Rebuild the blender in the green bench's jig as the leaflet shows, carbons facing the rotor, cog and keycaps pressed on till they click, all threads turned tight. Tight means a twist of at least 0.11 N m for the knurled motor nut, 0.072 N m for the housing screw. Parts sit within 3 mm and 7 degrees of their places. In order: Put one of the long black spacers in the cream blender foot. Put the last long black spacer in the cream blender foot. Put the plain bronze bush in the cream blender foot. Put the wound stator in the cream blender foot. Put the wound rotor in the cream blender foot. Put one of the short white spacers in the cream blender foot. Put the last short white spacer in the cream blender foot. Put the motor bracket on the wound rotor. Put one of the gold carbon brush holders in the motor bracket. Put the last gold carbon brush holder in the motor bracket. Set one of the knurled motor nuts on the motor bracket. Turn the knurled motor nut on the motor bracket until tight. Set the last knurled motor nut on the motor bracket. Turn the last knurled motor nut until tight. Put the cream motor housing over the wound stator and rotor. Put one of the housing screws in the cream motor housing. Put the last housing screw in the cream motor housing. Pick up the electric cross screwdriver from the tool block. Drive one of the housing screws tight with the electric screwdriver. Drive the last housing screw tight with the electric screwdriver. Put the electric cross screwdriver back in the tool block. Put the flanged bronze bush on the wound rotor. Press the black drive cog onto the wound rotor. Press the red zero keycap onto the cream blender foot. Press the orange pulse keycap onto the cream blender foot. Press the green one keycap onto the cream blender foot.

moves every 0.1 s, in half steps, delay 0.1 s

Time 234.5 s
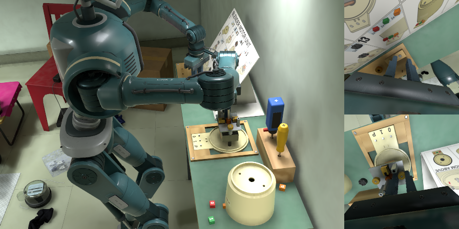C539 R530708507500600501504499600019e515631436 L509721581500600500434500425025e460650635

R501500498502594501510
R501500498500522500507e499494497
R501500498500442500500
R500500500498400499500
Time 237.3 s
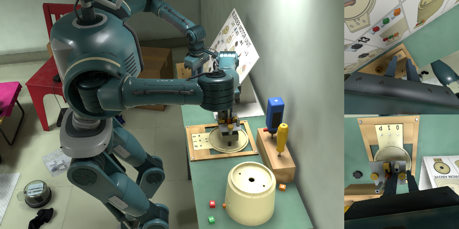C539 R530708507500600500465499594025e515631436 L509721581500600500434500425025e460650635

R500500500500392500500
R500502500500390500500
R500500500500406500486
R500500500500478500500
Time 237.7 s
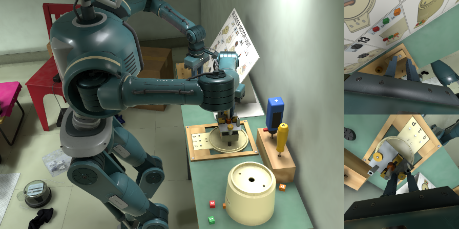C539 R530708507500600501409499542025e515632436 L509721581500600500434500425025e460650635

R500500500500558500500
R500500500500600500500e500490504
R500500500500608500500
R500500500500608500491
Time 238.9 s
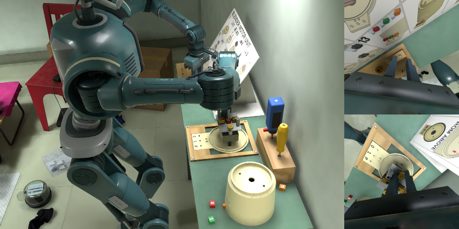C539 R530708507500600501558499582019e515631436 L509721581500600500434500425025e460650635

hold
R500500500
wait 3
R501500498498456499510
R502500496498414499507
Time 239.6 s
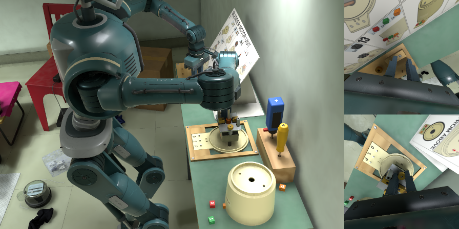C539 R530708507500600501558499581018e515631436 L509721581500600500434500425025e460650635

R502502496498392499500
R501500498501390498500
R500500500500392500500
R500500500500392500500
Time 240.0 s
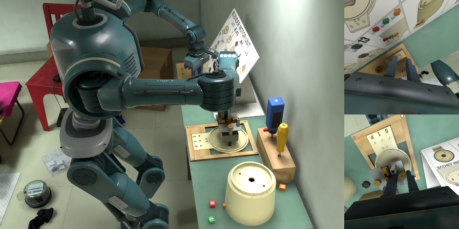C539 R530709507500600501494499600025e515632436 L509721581500600500434500425025e460650635

R499500502500392500500e500498500
R500500500500390500500
R500500500498392499500
R500500500498408499486
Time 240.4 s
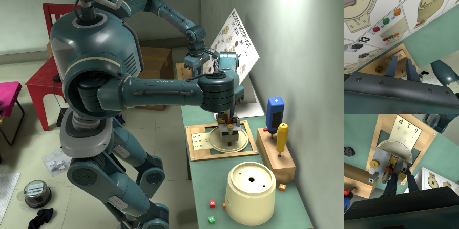C539 R530708507500600501425499566025e515632436 L509721581500600500434500425025e460650635

R499500502500478500500
R500500500502556501500
R500500500502600501500e499494497
R500500500500610500500
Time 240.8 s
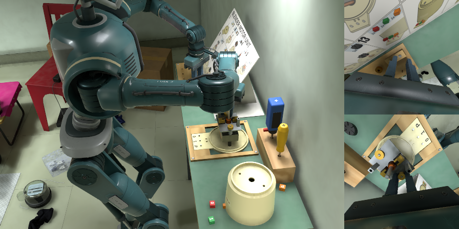C539 R530708507500600501414499551019e515633435 L509721581500600500434500425025e460650635

R500500500500610500500
R501500498500608500490
R501500498500608500500
R501500498502608501500e499494497
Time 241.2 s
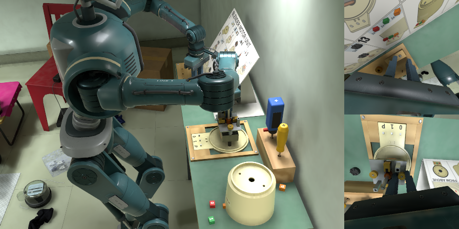C539 R530709507500600501475499597019e515632436 L509721581500600500434500425025e460650635

R501500498502608501500
R501500498500596500510
R501500498500524500507
R501500498500442500500
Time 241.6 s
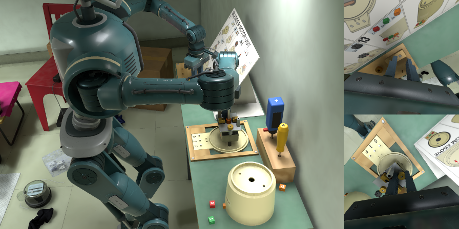C539 R530709507500600501548499588022e515631436 L509721581500600500434500425025e460650635

R500500500500400500500
R500500500498392499500
R500500500498392499500
R500500500500392500500e499496497
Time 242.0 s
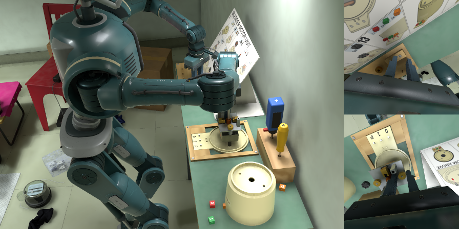C539 R530709507500600501494499600026e515632436 L509721581500600500434500425025e460650635

R500500500500392500500
R500500500498392499500
R500500500498390499500
R500500500500404500486
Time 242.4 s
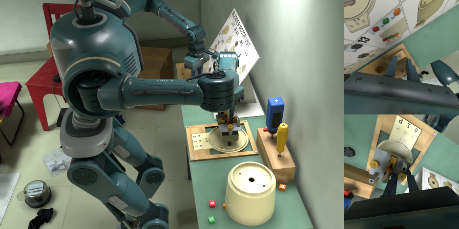C539 R530709507500600500419500559026e515632436 L509721581500600500434500425025e460650635

R500500500500478500500
R500500500500558500500
R500500500502600501500e500496500
R500500500502608501500
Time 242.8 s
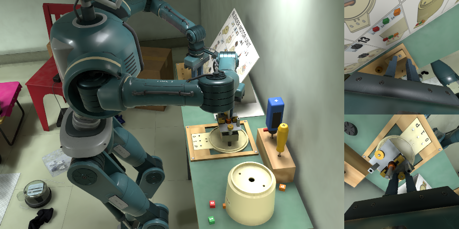C539 R530709507500600501414500551019e515632436 L509721581500600500434500425025e460650635

R500500500500608500500
R501500498500610500490
R501500498500610500500e500494504
R501500498500610500500
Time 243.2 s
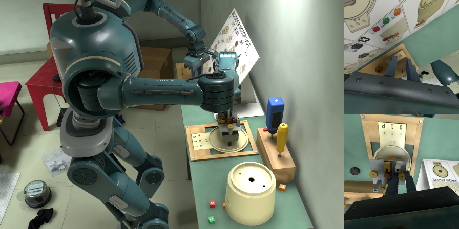C539 R530709507500600501475499597019e515632436 L509721581500600500434500425025e460650635

R501500498500608500500
R501500498500592500510
R502500496500522500507
R502500496500442500500
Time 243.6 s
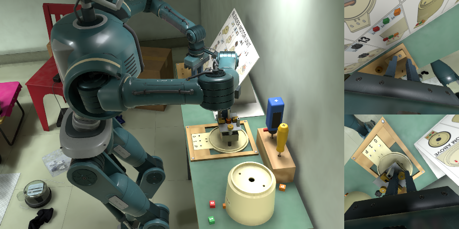C539 R530709507500600500547500588020e515631436 L509721581500600500434500425025e460651635

R500500500500402500500
R499500502500392500500e500498500
R500500500500390500500
R500500500498390499500
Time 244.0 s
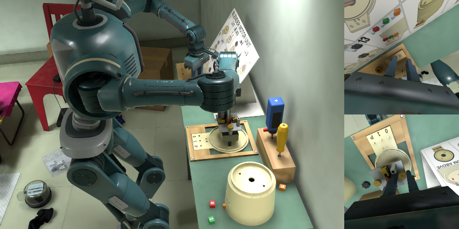C539 R530709507500600501494499600026e515632436 L509721581500600500434500425025e460651635

R500500500498392499500
R500500500500392500500
R500500500500392500500
R500500500500406500486
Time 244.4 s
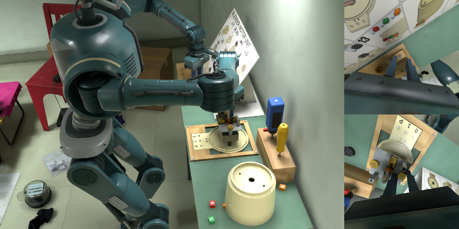C539 R530709507500600501425500566026e515632436 L509721581500600500434500425025e460651635

R500500500500478500500e500496500
R500500500500558500500
R500500500500600500500
R500500500502610501500
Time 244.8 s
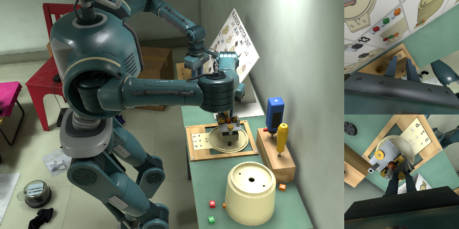C539 R530709507500600501419500559019e515632436 L509721581500600500434500425025e460650635

R501500498502610501491e499494497
R501500498500608500500
R501500498500608500500
R501500498500610500500
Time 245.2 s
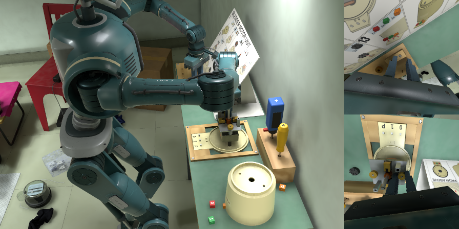C539 R530709507500600501474499597019e515631436 L509721581500600500434500425025e460650635

R501500498500610500500
R502500496500594500510
R502500496500522500507
R502500496500444500500e499494497
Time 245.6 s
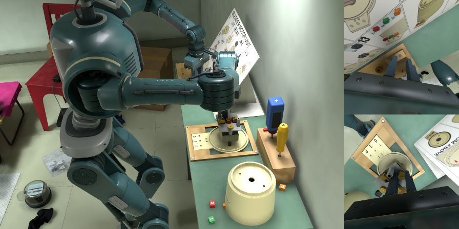C539 R530709507500600501550499586024e515632436 L509721581500600500434500425025e460650635

R500500500500400500500
R499500502500392500500
R499500502498390499500
R500500500498392499500
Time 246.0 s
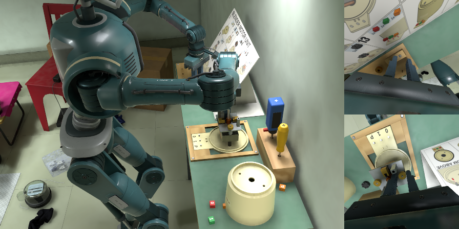C539 R530709507500600501494499600025e515631436 L509721581500600500434500425025e460650635

R500500500500390500500
R500500500500390500500
R500500500498392499500
R500500500498408499486
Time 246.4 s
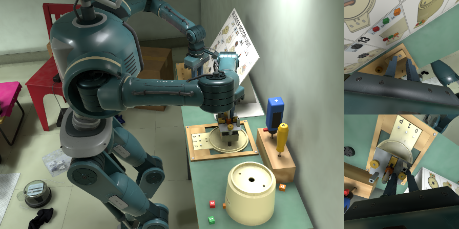C539 R530709507500600501425499566025e515632435 L509721581500600500434500425025e460650635

R500500500500478500500e500494504
R500500500502558501500
R500500500502600501500
R500500500500610500500
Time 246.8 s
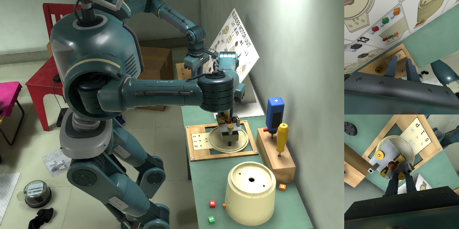C539 R530709507500600501419499559019e515632436 L509721581500600500434500425025e460651635

R501500498500608500500
R501500498500608500490
R501500498500608500500
R503500499500608500500
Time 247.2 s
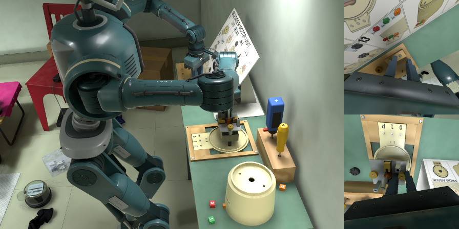C539 R530709507500600501484499599019e515632436 L509721581500600500434500425025e460651635

R502500496500610500500
R502500496500604500500e500492500
R502500496500566500500
R500500500500484500500
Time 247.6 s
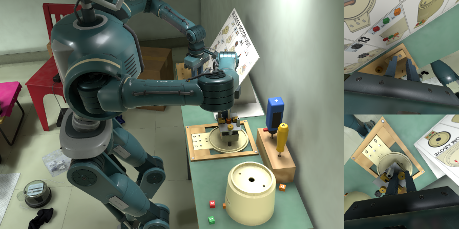C539 R530709507500600501548499587019e515631436 L509721581500600500434500425025e460651635

hold
hold
hold
hold
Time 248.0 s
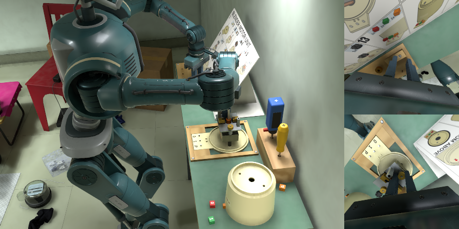C539 R530709507500600501543499590018e515631436 L509721581500600500434500425025e460650635

R500500500500500500510
R500500500500500500507
hold
hold
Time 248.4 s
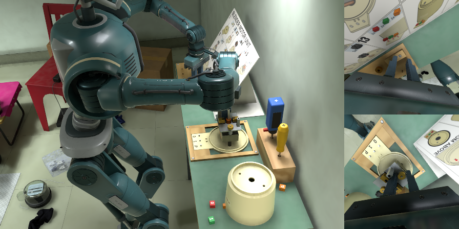C539 R530709507500600501543499590025e515631436 L509721581500600500434500425025e460650635

R500500500500492500500
R500500500500456500500
R500500500500424500500
R500500500500438500500
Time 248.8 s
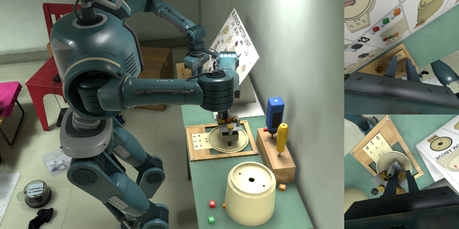C539 R530709507500600501523499597025e515631436 L509721581500600500434500425025e460650635

R500500500500474500500
hold
hold
R500500500500500500474
hold
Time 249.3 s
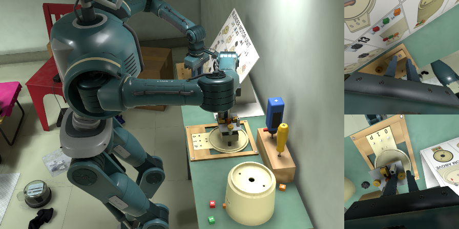C539 R530709507500600501504499600025e515632436 L509721581500600500434500425025e460650635

hold
hold
R500500500500502500500
R500500500500510500500
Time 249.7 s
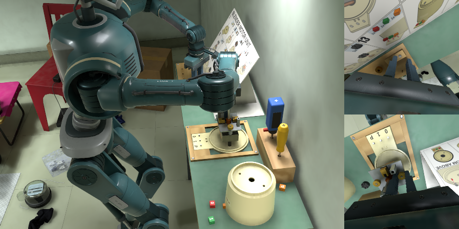C539 R530709507500600501504499600019e515632436 L509721581500600500434500425025e460650635

R500500500500518500500
R500500500500522500500
R500500500500522500500
R500500500500500500500
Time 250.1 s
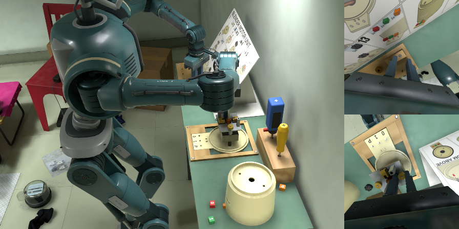C539 R530709507500600501515499599019e515632436 L509721581500600500434500425025e460650635

hold
hold
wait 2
R500500500500500500510
R500500500500500500508
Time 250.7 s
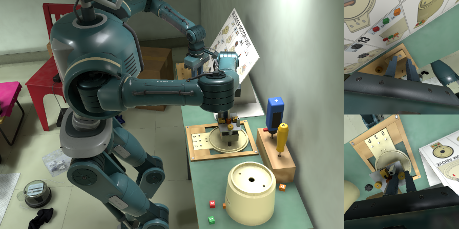C539 R530709507500600501514499599019e515632436 L509721581500600500434500425025e460650635

hold
hold
hold
R500492500
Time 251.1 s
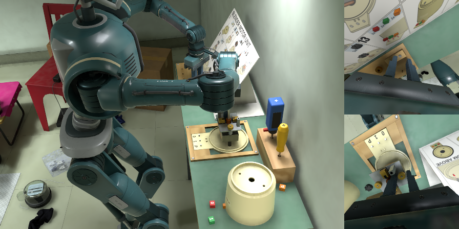C539 R530709507500600501514499599027e515632436 L509721581500600500434500425025e460650635

R500480500
R500458500500498500500
R499436497
R499428493500490500500
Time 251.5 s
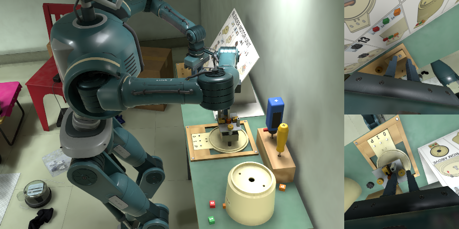C539 R530701507500600501513499599027e514628435 L509721581500600500434500425025e460650635

R501432485500482500540
R502452471500468500540
R503472461499454502540
R504490450499442502539
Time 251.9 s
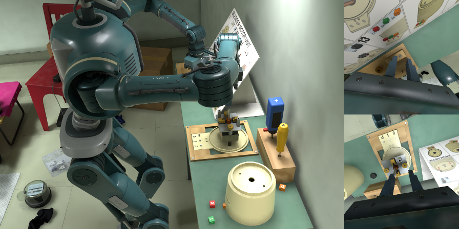C539 R530690503500600501495499600041e513624431 L509721581500600500434500425025e460650635

R505498444500436500500
R505502439500430500500
R505502439498430499500
R504504441498430499500e477498454
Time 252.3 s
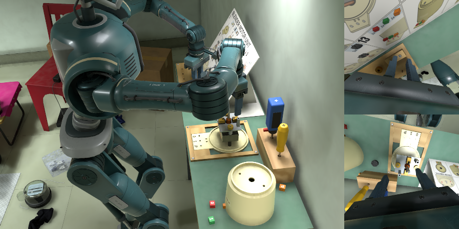C539 R531690491499600501451499587076e509625420 L509721581500600500434500425025e460650635

R502504440499430502500e475500453
R505502439499430502500
R505504439500430500500
R505504439500428500500
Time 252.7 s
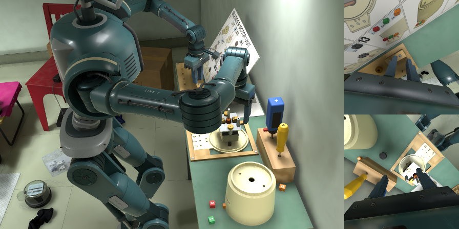C539 R532690478499600500415499552076e504625411 L509721581500600500434500425025e460650635

R505502439498428499500
R504502441498430499500
R504504441500430500500
R504504441500430500500
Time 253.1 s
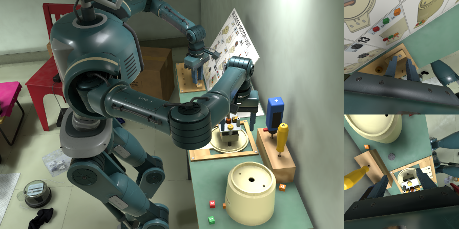C539 R534691464500600500400500497076e496628399 L509721581500600500434500425025e460650635

R505502439500430500500
R505502439499430502500e469502470
R505504439497430501500e469502472
R504504441498430499500e466504471
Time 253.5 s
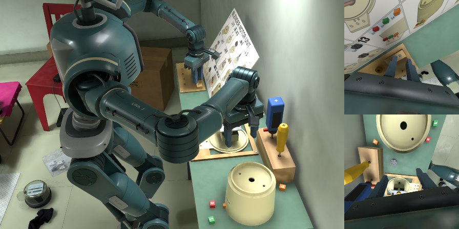C539 R535692453499600500411500455076e491629394 L509721581500600500434500425025e460650635

R504504441500430500500e467502473
R505502439500430500500
R505502439500430500500
R504506441500430500500
